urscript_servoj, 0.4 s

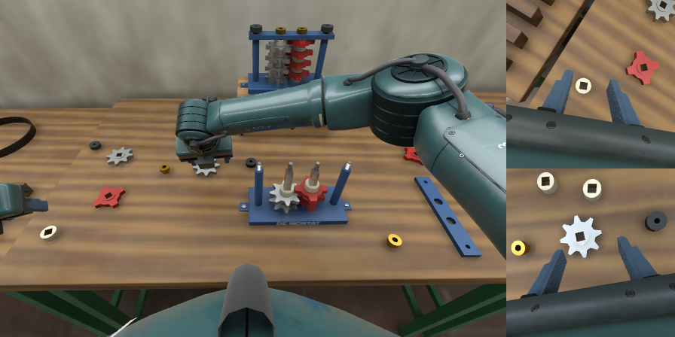R joints 92 -4 -108 75 -113 66 82, 545 97 64, 49 5 -87, 11 -99 0, 70. L joints 87 100 -100 134 -130 62 64, 379 425 97, 53 18 -83, 32 -95 0, 47. Torso joints 370. Base. Camera 110 -1 479, 70 -1 -72, -2 -100 0
servoj([1.6132, -0.0656, -1.8926, 1.3013, -1.9761, 1.1441, 1.4274]) # right
rq_move(93) # right
servoj([1.5172, 1.7501, -1.7504, 2.3396, -2.2671, 1.0806, 1.1130]) # left
rq_move(147) # left
set_torso([0.370])
set_base([0.000, 0.000, 0.0000])

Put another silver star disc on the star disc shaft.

servoj([1.5664, -0.1390, -1.9098, 1.1910, -1.9873, 1.1197, 1.4086]) # right
servoj([1.4682, 1.7062, -1.9057, 2.2802, -2.4734, 0.9471, 1.2553]) # left
set_base([0.000, 0.000, -0.0001])
